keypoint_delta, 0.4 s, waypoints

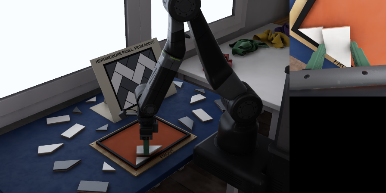R -6 856 1179, 0 100 0, 1 0 100, 50. Base. Camera 903, -1 47 88, 100 1 0

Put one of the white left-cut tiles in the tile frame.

R500501501500501506500501495 B500500500
